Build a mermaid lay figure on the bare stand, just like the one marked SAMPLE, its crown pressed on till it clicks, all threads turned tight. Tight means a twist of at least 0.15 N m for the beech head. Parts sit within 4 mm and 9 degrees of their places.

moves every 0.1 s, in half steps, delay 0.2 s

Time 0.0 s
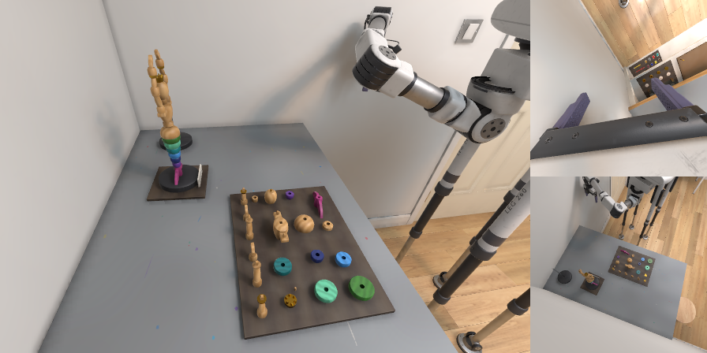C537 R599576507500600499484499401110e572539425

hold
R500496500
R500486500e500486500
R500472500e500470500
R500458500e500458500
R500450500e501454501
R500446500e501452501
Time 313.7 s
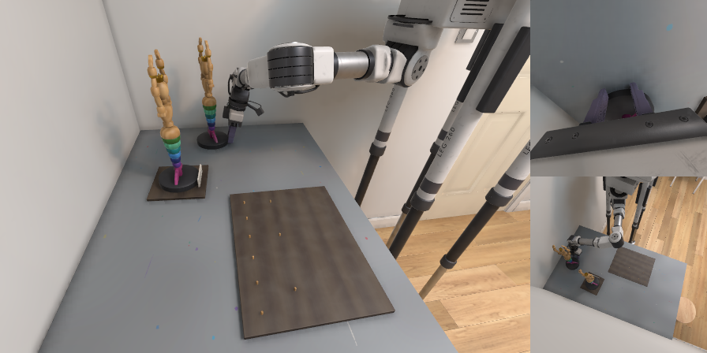C537 R466619467477597497512500401040e513533391

R453502492
R453502492
R455502493
R455502493
R453502492
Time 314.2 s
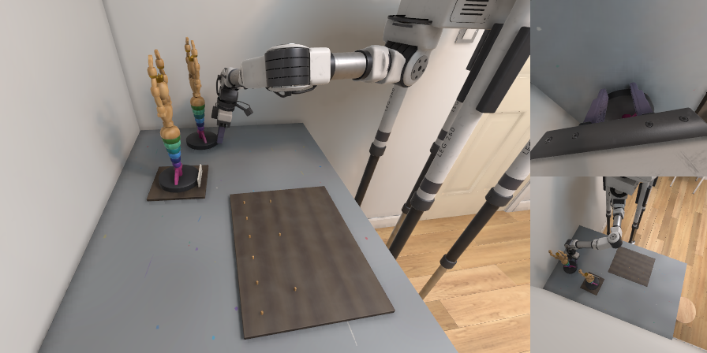C537 R457619466477597497512500401040e511534394

R453502492
R455502493
R455502493
R456502495
R461502494
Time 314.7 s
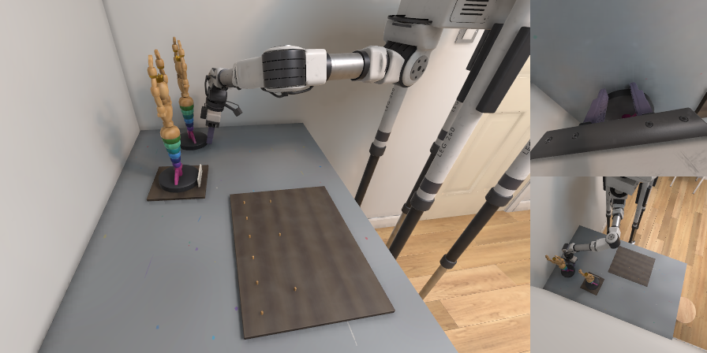C537 R447619465477597497512500401040e510536397

R473502495499500501500
hold
hold
hold
R506496500500500503520
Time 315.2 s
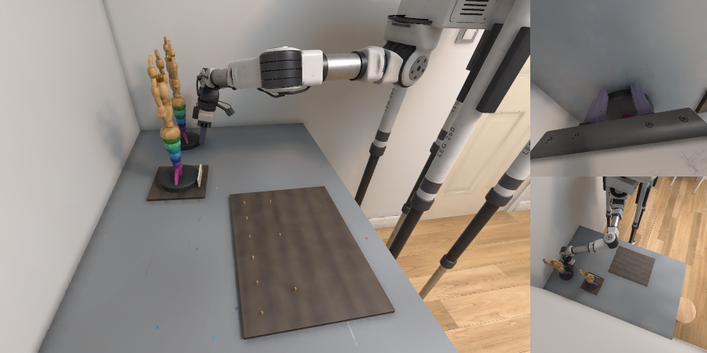C537 R442619464477597497512500401040e509536399

R527488502
R556476504
R575468503502500496500
R585464496502500493500
R591466488500500492500e526476455
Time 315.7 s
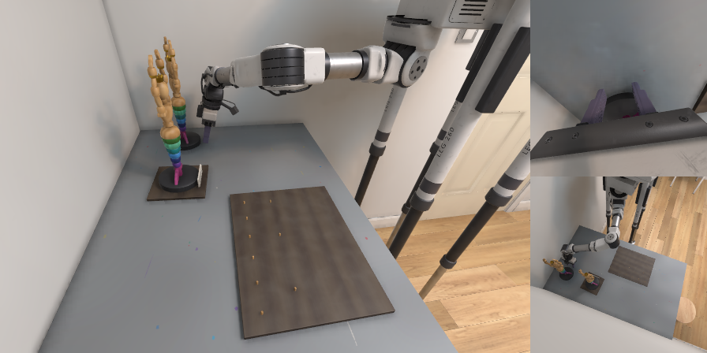C537 R450616464476597497512500401060e511532394

R594464482502500490500
R594464482502500490500
R588466482502500490500
R581470483500500492500
R563476487500500492500
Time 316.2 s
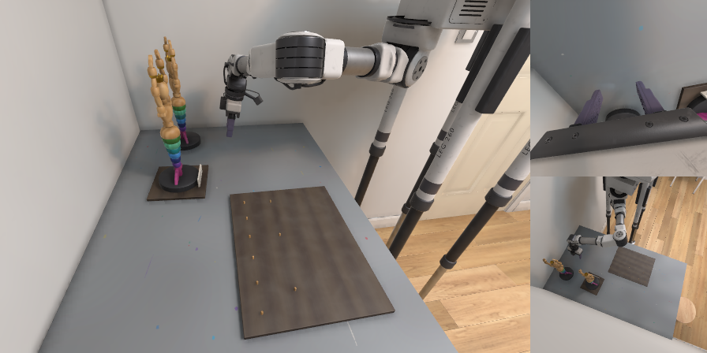C537 R474606461483599498512500401060e519525382

R543482492
R521492496
R507498499
hold
hold
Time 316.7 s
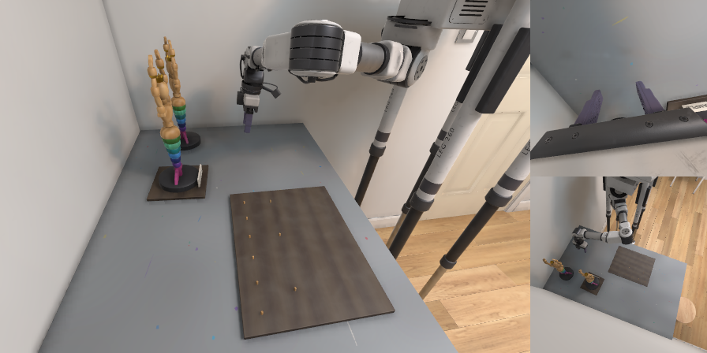C537 R486602459487599498512500401060e523521378

hold
hold
hold
hold
hold
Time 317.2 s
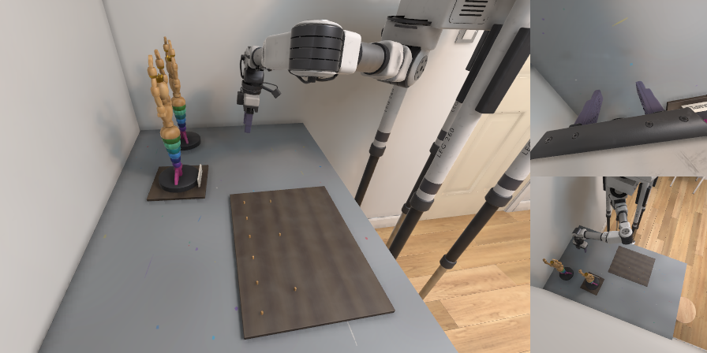C537 R486602459488599498512500401060e523521378

hold
hold
hold
hold
hold
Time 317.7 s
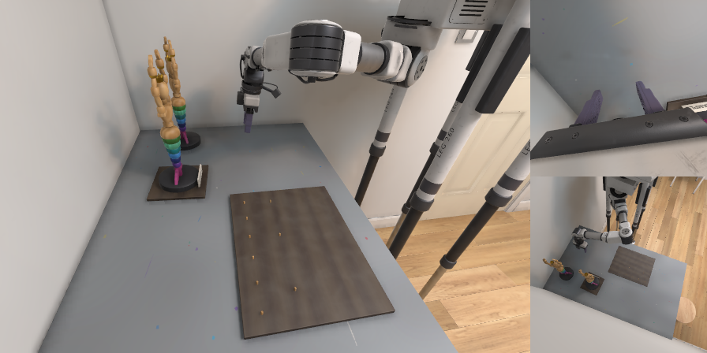C537 R486602459488599498512500401060e523521378

done
